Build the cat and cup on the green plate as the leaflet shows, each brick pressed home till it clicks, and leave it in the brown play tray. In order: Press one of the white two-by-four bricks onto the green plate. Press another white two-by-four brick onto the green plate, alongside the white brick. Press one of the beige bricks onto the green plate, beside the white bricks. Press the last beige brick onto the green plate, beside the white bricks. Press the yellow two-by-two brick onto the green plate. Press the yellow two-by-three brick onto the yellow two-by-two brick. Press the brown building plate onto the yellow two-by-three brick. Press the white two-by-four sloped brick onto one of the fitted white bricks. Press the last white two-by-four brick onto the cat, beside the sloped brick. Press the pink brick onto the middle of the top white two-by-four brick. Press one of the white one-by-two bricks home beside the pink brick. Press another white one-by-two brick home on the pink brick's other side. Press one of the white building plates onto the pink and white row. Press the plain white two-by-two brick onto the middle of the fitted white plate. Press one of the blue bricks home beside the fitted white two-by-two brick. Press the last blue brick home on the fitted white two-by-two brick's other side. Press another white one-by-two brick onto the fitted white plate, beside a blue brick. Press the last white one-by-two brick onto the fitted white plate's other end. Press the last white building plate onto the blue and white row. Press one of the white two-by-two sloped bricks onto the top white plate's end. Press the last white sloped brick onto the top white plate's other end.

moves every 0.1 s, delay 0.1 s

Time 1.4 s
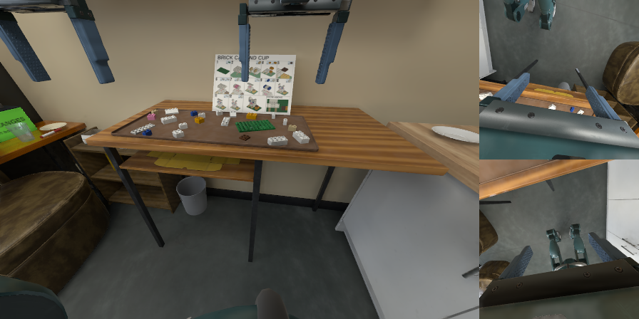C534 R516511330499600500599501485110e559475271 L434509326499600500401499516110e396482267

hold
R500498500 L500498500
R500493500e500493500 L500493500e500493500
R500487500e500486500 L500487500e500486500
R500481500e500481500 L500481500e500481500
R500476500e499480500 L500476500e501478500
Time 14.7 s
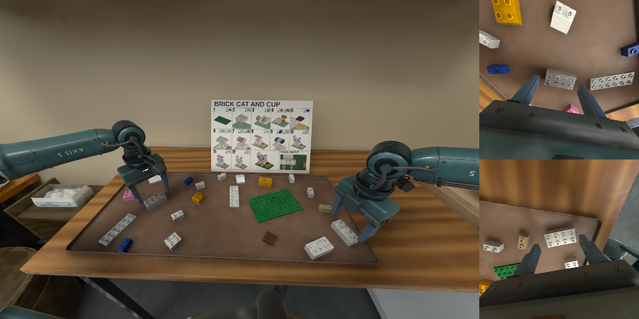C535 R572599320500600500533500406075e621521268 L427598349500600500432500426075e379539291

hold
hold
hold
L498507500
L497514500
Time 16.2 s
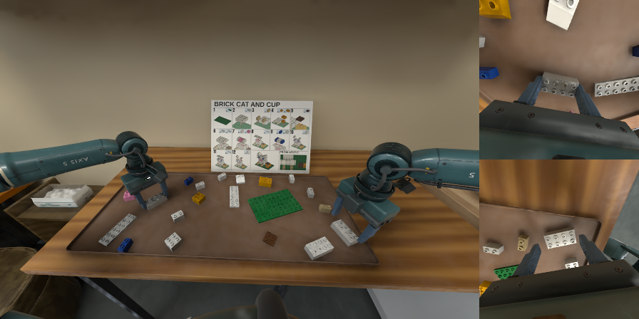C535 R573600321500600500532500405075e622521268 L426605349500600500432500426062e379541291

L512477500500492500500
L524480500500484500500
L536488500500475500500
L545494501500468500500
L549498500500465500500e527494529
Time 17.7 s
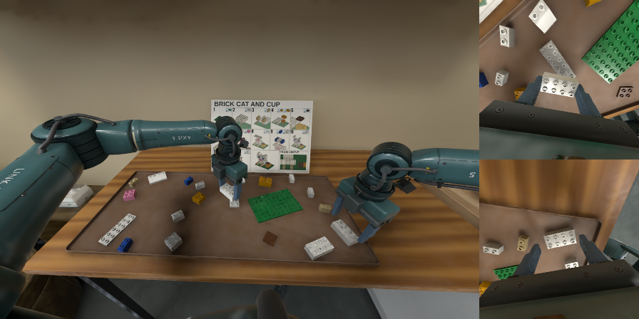C535 R572599321500600500532500405075e622521268 L493596350500600500575500434062e422535322

L549503501501465499500
L550503501501465500500
L550502501501465500500
L551502501501465500500
L549502501501466499500
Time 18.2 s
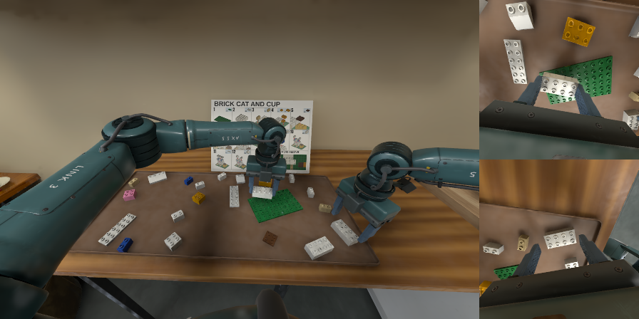C535 R572599321500600500532500405075e621521268 L520597351500600500600500494062e448536325

L538502501501474499500
L525501501501483499500
L515500501501489500500
L508500500500494500500
L503500500
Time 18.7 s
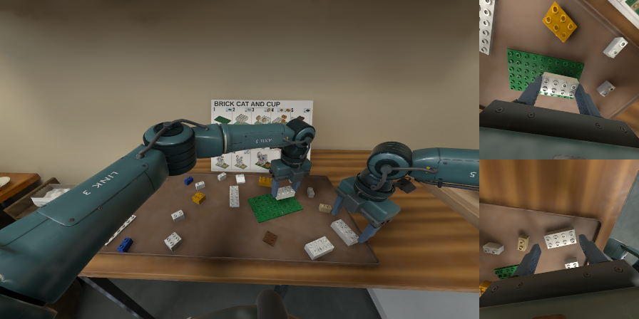C534 R572599321500600500532500405075e622521268 L536598351500600500595500531062e467538322

L501500500500499500500
hold
hold
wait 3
R500507499 L498501497500499499500
R501514498 L497503494500499498500
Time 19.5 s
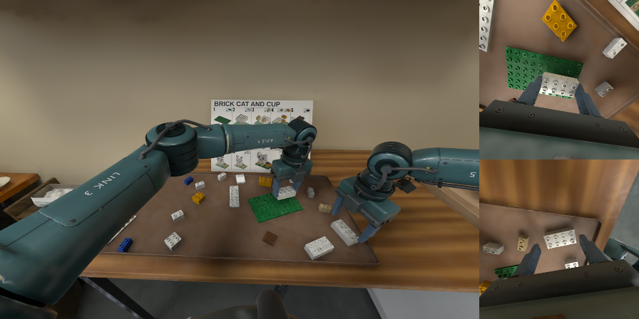C534 R573599321500600500532500405075e622521268 L536598351500600500595500532062e468538321

R501516498 L498507495500499498500
R500513499501499500500 L500510498
R500508500e502509501 L501510500
R500505500500500500500e502510501 L501508500
L500506500
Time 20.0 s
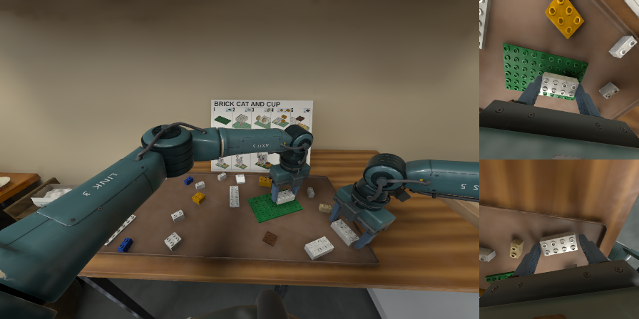C535 R573606320500600500533500406075e622525269 L536602350502600500594498533062e466540322

L499505500
hold
L500502500
hold
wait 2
R500500500500500500460 L500505500
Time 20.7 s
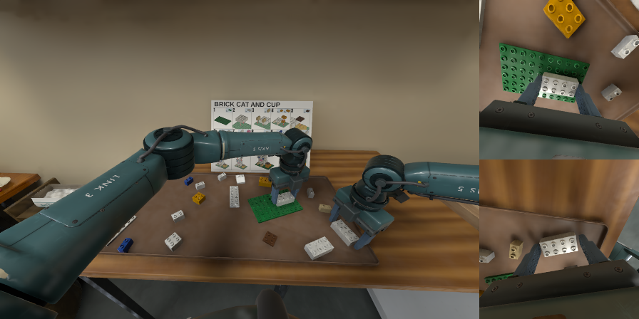C534 R573607320500600500533500406075e622526269 L536604350502600500594498533062e466541322

R500500500500500500460 L500509500
R500500500500500500460 L500513500
R500501501500500500460 L500516500
R501501501500500500490 L500514500
R501501501500500500490 L500513500
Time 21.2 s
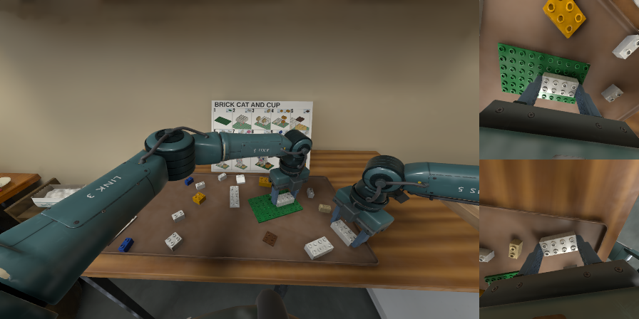C534 R573607320500600501533501406063e623526270 L536605350502600500594498533062e466541323

R501501501499500500490 L500508500
L500502500
L500501500
hold
hold
R500501501 L500501500500500500510
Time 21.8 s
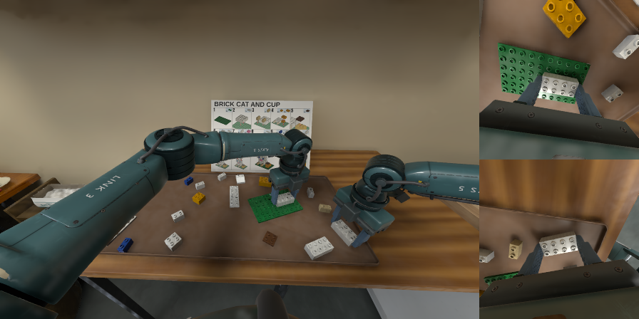C534 R573606320500600500533500406063e623526269 L536605350502600500594498533062e466541322

L500501500500500500509
hold
hold
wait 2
R500495500 L500494500
R500485500 L500484500
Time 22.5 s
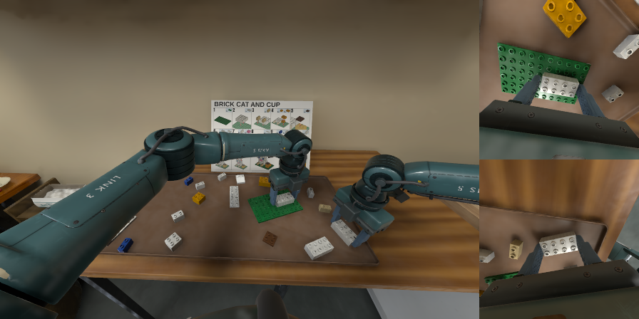C534 R573606320500600500533500406063e622526269 L536605350502600500594498533071e466541322

R496478502500504500500 L492478501500501500500
R490479506501512500500 L477479503500503500500
R483485511500522500500 L460486506500505500460
R478493515500529500500 L446494509499507500460
R475498516500533500500e480491524 L439500510499508500460
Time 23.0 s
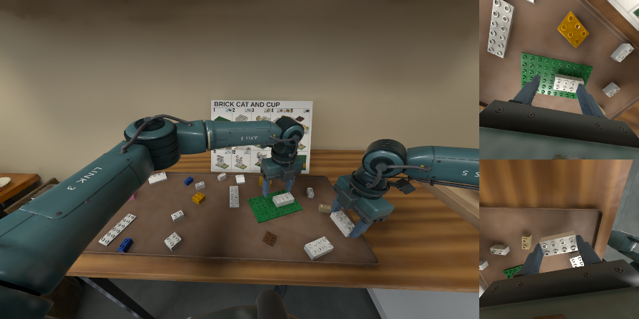C534 R569598322500600500516500401063e620522271 L526596351502600501596498529067e455536324

R473499516501534500500 L437502510499508501500
R473498516501534500500 L437502509499508501500
R474499517501534500500 L438502510500508500500
R474499517501534500500 L437502510500509500500
R474499517500534500500e475493519 L438502510499509501500
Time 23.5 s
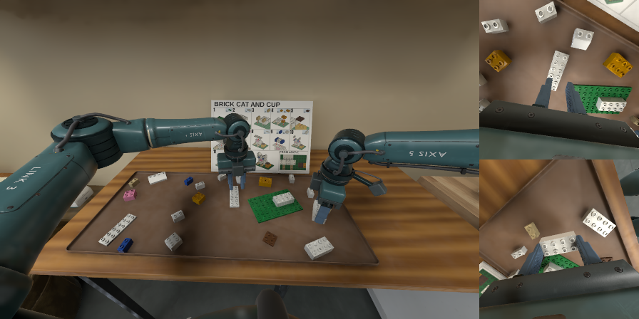C534 R555597331500600500454500411063e609519284 L493596356502600500599498515027e425536323

R474499516500534500500 L438502510499508501500
R474499517501535500500 L438502510500508500500
R478500514501530500500 L438503510500508500500
R484500510501522500500 L437502510500508501500e465499477
R490502506500513500500 L438502510500508501500
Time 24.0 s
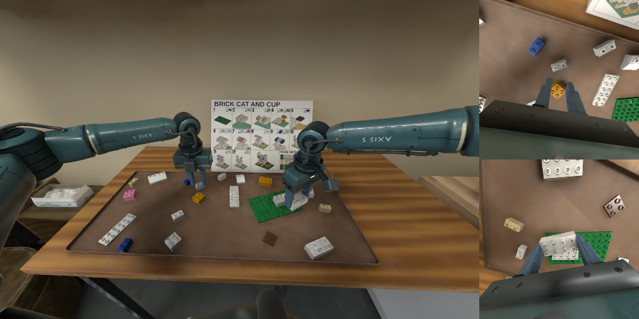C535 R541596340500600500411500454063e595516293 L459597361502600500600498499027e401537313

R495504504500507501500 L438502511500508500500
R498505502500504500500 L438503511499509500500
L437502511500509500500
L438501510500508500500
L438501511500508501500
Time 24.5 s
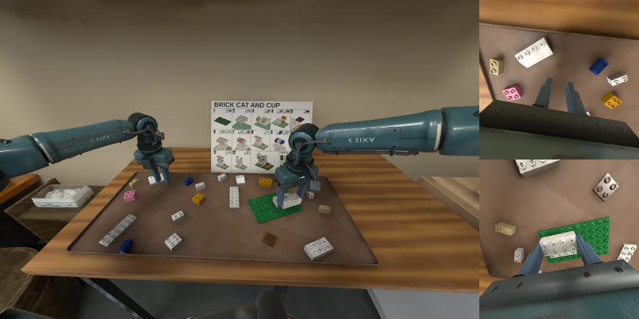C535 R538599342500600500406500467063e592517296 L424599366501600500599499483027e387539301

L446502510501508501500
L460502507501506500500
L474501505500504500500
L485500503
L493500502
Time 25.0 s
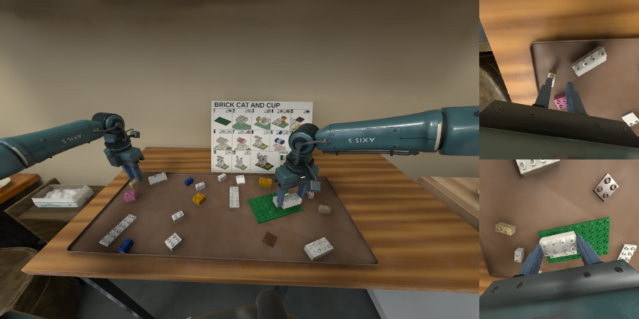C534 R538598342500600500406500467063e592517296 L398600370501600500596499472027e384540297

hold
hold
hold
hold
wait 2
R500504498500501501500 L497507500
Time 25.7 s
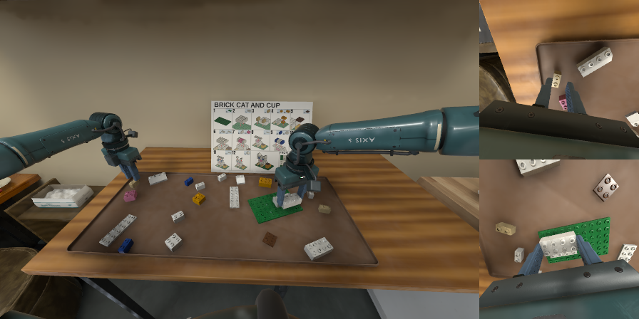C534 R538598342500600500406500467063e592517296 L396600370500600500596500471027e384540297

R500508496500501502500 L495514499
R500513497 L495516499
R500516500 L498513500
R500513501 L500509500
R500507501 L501505500
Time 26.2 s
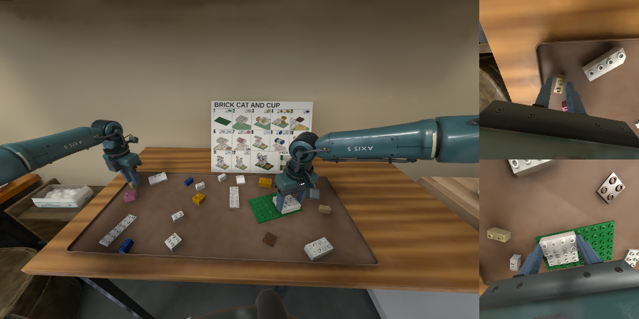C535 R538604341499600500405499467063e593520296 L395606370500600500596500471027e383542297

R500503501 L500502500
hold
hold
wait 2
R500506500 L500500500500500500473
R500510500
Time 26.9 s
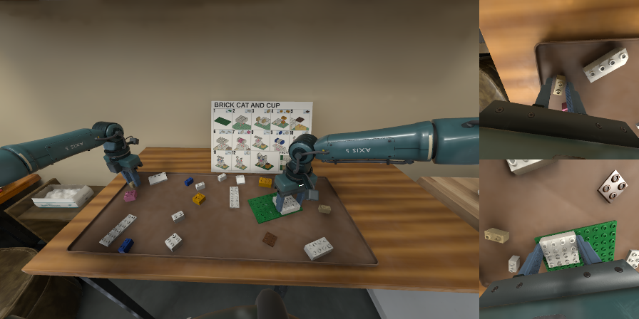C534 R538605341499600500405499468063e592521297 L395607370500600500596500471027e384543297

R500513500
R500516500500500500500
R500515500
R500514500
R500508500
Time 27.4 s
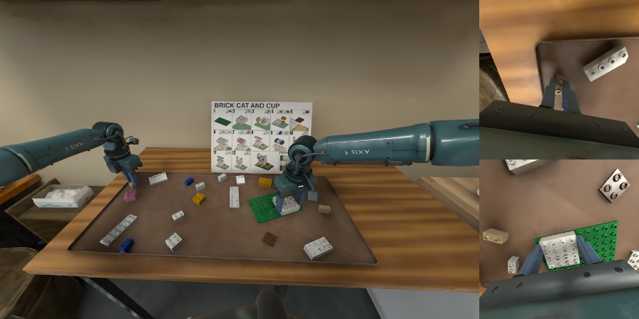C534 R538606342499600500405499468063e592522298 L395607370500600500596500471014e384543298

R500503500
R500502500
hold
hold
R500501500500500500510 L500490501
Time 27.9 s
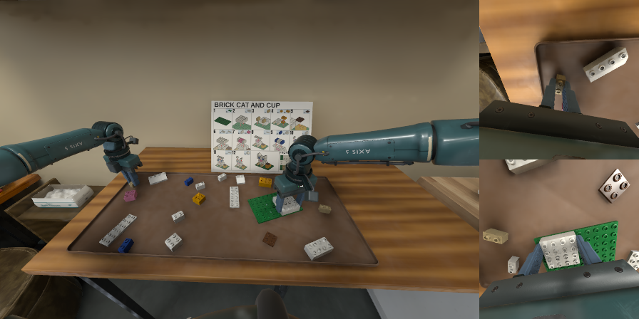C534 R538606341499600500405499468063e592521297 L395607370500600500596500471014e383543297

R500501500500500500509 L502479500
Re500500499 L514475498500499500500e500488499
R500498500 L528478496500497501500
R500489500 L543486494500494501500
R501480500500502500500 L556494492500492500500
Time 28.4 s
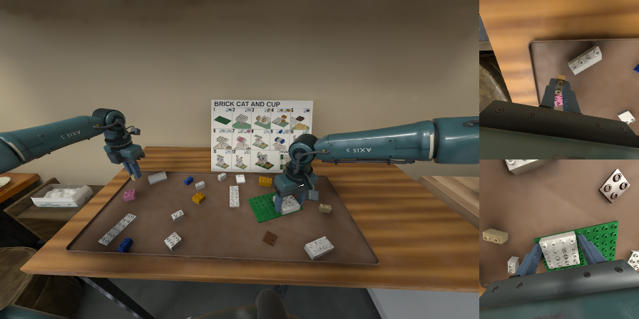C534 R538604341499600500405499468072e592521296 L403596369500600500597500474014e383538297

R504480499500509500500 L560499491500492500500
R508484499500517500460 L561499492500492500500
R513491500500526500460 L561499492500491500500
R516497500500532500460 L560500492500491500500e522497520
R516500500500534500500 L560500492500492499500e525496521
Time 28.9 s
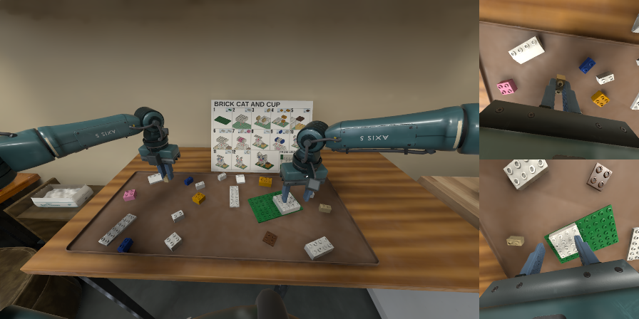C534 R542596341499600501400499498054e595516293 L436595365499600500599501490014e391537304

R516500500500534500500 L561499492500492499500e531495523
R517501500500534500500e505494493 L561500492500492500500
R518501500500534500500 L560499492500491500500
R516499500500535500500e508498494 L560498493500491500500
R516501500500534499500e511505494 L560500493500492500500
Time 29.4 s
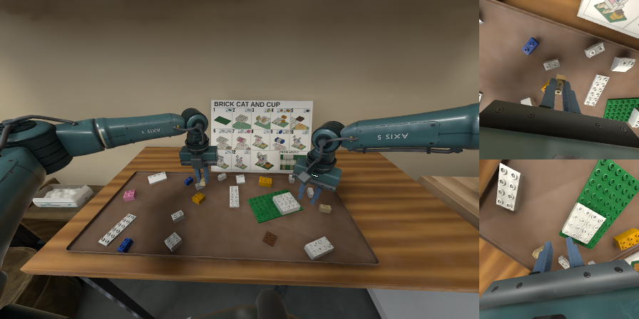C534 R551596341499600501419499558027e599512289 L469595361500600500600500505014e407535316

R517502500500534499500 L562500493501492500500
R517502500500535500500e511506494 L561499492501492500500
R516502500500535500500e512507493 L561499492501492500500
R517503500500534500500 L561499493500492499500
R516503500500534500500e510506494 L561500493500492499500
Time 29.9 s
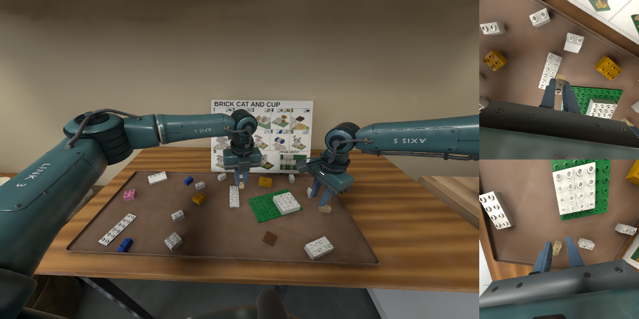C534 R560597341500600500470500595027e604515286 L503594358499600500598501520014e433534325

R516502500500534500500e511508494 L559500493501492499500
R513504500500526500500 L545503495501494500500
R509505500500518500500 L529506497501496500500
R504504500500512500500 L514507499
R502502500500507500500 L506506499500499499500
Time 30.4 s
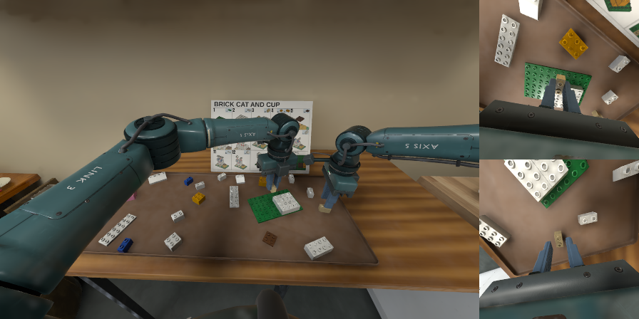C534 R567599341500600500518500598027e608518284 L527596355500600500595500531014e458536324

L502504500
hold
L500500500
hold
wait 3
R500507499 L499503501500499499500
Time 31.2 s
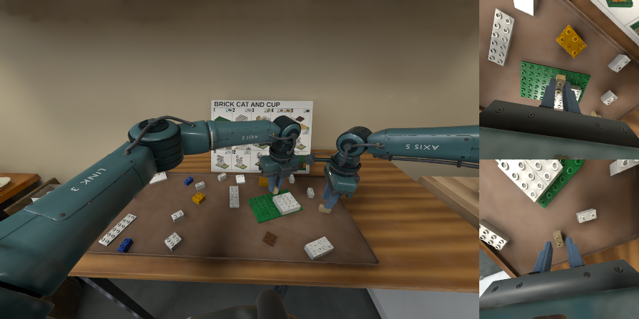C535 R568600341500600500522500598027e609518283 L528598355500600500595500532014e460537324

R501514499 L499508501500498499500
R501516499 L500513500
R501514500 L501516499
R500510500 L500513498
R500505500 L500507499500500499500
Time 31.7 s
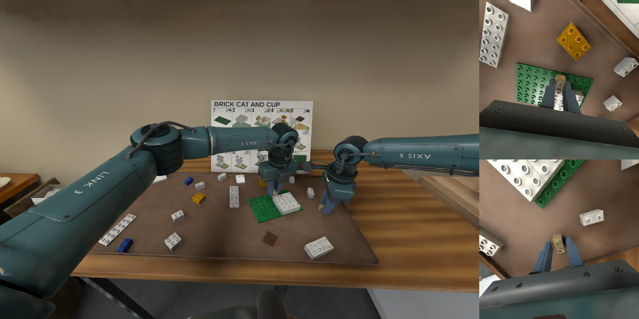C534 R568606340500600500522500598027e609521284 L528603355501600500594499534014e460539324

R500502500 L500503500
hold
hold
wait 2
R500500500500500500473 L500505500
L500508500
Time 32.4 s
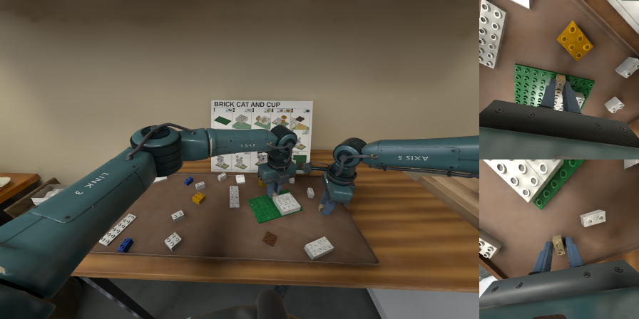C534 R568607340500600500522500598027e609522285 L528604355502600500594498534014e459540324

L500507500
hold
L500504500
L500502500
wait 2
L500502500500500500510
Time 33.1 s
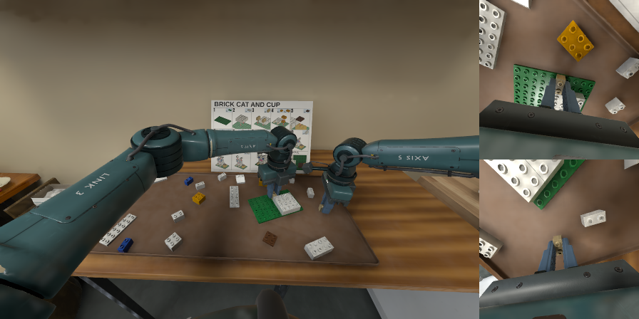C534 R568607340500600500522500598015e609521285 L528605355502600500594498534014e459541324

L500502500500500500509
hold
hold
R500494500
R500484500
R497478501500495500500 L500494499
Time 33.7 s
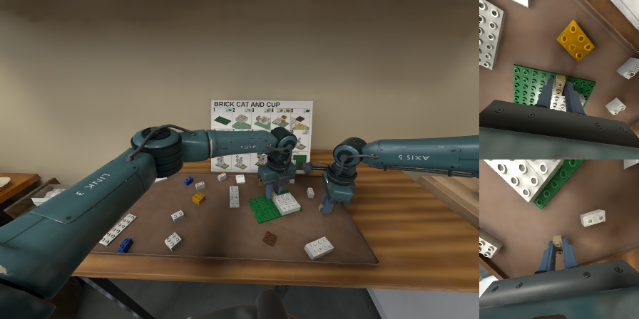C535 R568606340500600500522500598015e609521285 L528605355502600500594498534023e459541324

R493479504500486500500 L500484499
R489485507500477500500 L493479500500498500500
R486492509500470500500 L481479500500494501500
R484496509500467500500 L466486499500490501519
R483497510500466499500 L452494498500486500500
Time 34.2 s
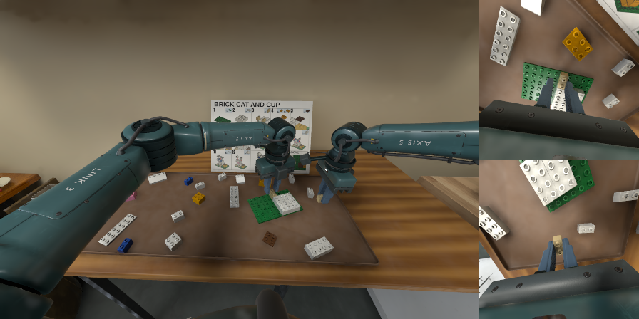C534 R563597343500600500490500600015e607519286 L524598354501600500593499537023e455537325

R483497510500465499500 L443502498500483500500
R483497510500465500500 L441504498500483500500
R484497509499466500500 L441504498499483501500
R484497510500465500500e486501510 L441504498499482501500
R484498510500465500500 L442504497499482501500
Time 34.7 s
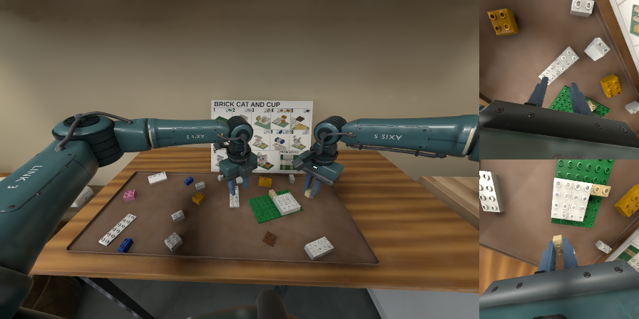C534 R554596348500600500432500573015e600521292 L495597353501600501578499563042e426535323

R484499510500465500500 L441504497499482500500
R483500510500465500500 L449504498500485500500
R483501510500465500500 L462504499500489501500
R484502510500465500500 L476502499499493501500
R484502510500465500500 L486501499499496501500
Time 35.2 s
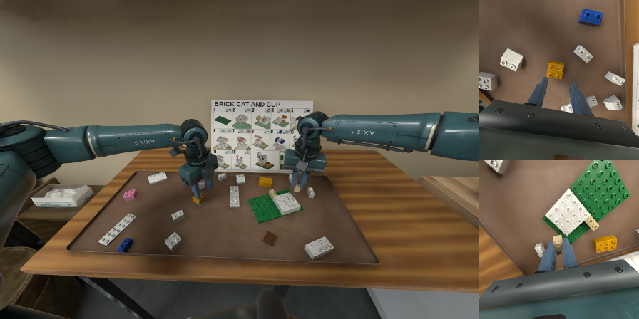C534 R545595354501600500401500517015e593523297 L467599352500600501556499583042e403536314

R486502508499470500500 L493501500500498500500
R489502506500478500500 L497501500500499500500
R494503504500486500500
R497505502500492500500
R499505501
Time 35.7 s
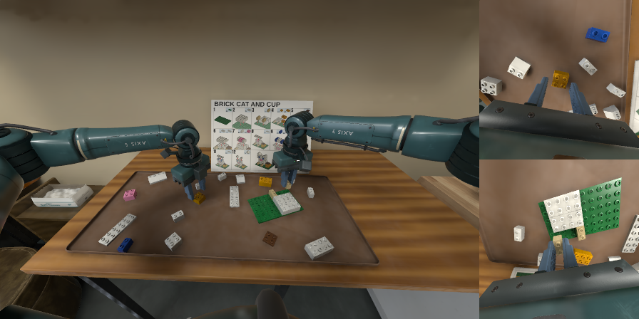C535 R539596357500600500405501469015e586527301 L463599352500600500553500585042e400536312

R500503501500499500500
hold
hold
hold
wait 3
R500504500500501501500 L501507501
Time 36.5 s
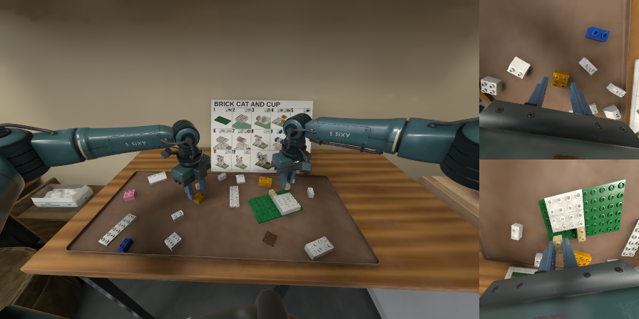C534 R539598358500600500406500466015e586528301 L463599352500600500553500585042e400536312

R501508500500502502500 L502514502
R501514499 L501515502
R501516498 L500512501
R500512498 L500508500
R500508500 L500505500
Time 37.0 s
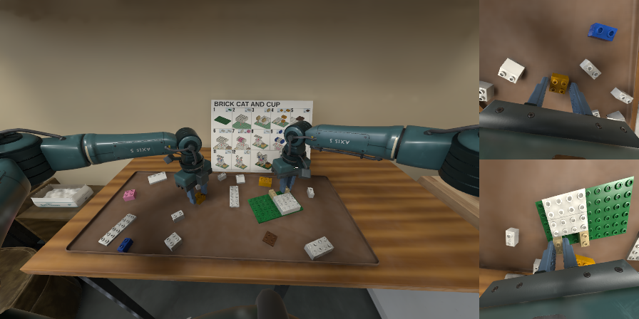C535 R539603357499600500405499468015e587530301 L463605352500600500553500585042e401539313

hold
hold
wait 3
R500504500 L500500500500500500460
R500506500 L500500500500500500460
R500506500 L500500500500500500462
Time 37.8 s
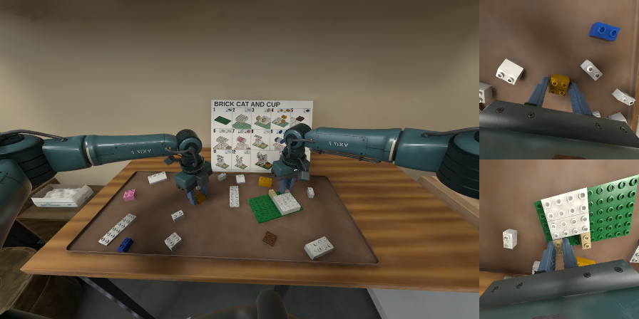C534 R539605357499600500405499468015e587531301 L463606352500600500553500585038e401539313

hold
R500502500
R500500500
hold
hold
R500500500500500500510
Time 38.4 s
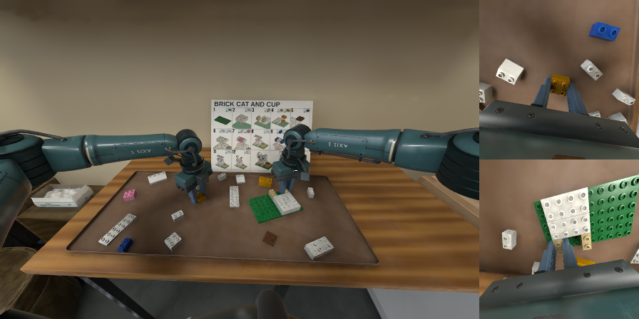C534 R539605357499600500405499468015e587532301 L463606352500600500553500585030e401539313

R500500500500500500509
hold
hold
L500495500
L500485500e499491499
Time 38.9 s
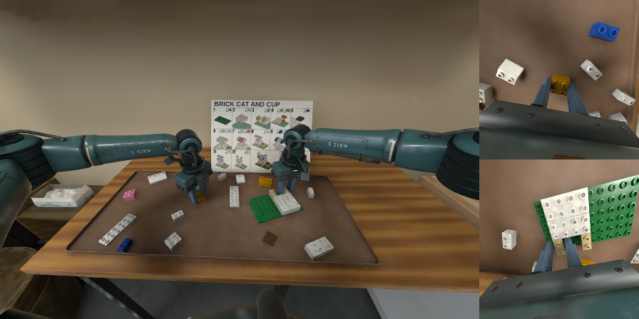C534 R539605357499600500405499468024e587532301 L463606352500600500553500585030e401539313

R500494500 L507478499500503500500e504488502
R500484500 L519479498500507500500e514489508
R504479499500496500500 L535487496500513501500
R512480498500488500500 L549496495500519501500
R520485497500480500519 L557502493500522500500
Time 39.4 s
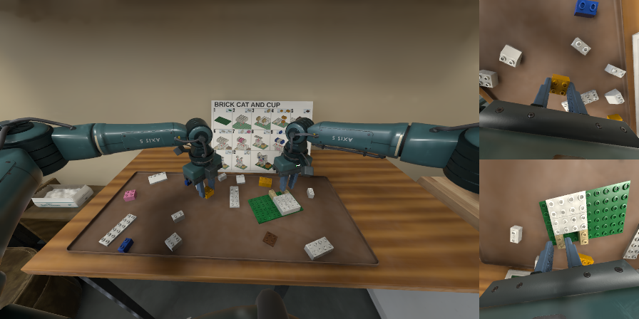C534 R540599357499600500407499463024e588529301 L474598351499600500564500577030e406535316

R528491496499473500500 L560504493500522499500
R532496494499468499500 L560504493500522499500
R532498494500467500500 L559503494500522500500
R533498495500467500500e521500486 L552503494500520500500
R533498495500467500500e519498486 L538502495500515500500e534499502
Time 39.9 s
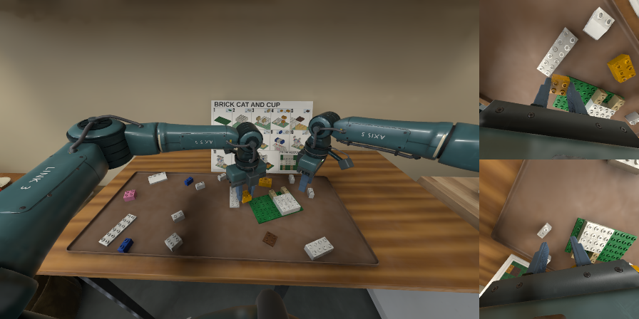C535 R556595355499600500439500421043e598528295 L506599348499600500590501544030e433537325

R527498495500471499500 L522501498500509499500
R520498496500478499500 L512500499501505499500
R514499498500486500500 L506501499
R509500499499492500500 L503500500
R504500499499495500500
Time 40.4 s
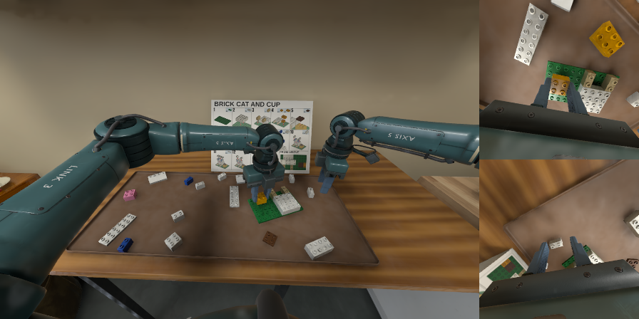C534 R568594353500600500476500403043e606528289 L516600346500600501595500532030e444536325

R501500500500498500500
hold
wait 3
L500504500
L500508500500499499500
L500509500
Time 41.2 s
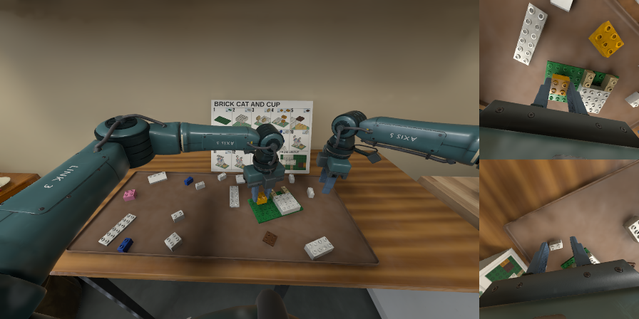C534 R568594353500600500479500402043e607528289 L516600347500600501595500532030e445536325

L500507500500499499500
L500505500
L500505500
hold
hold
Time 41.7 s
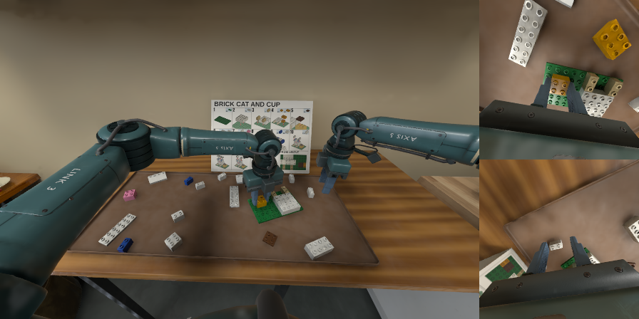C534 R568594353500600500479500402043e607528289 L516604347501600501594498534030e444539325

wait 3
L500506500
L500510500
L500511500
L500508500
R500501501 L500505500
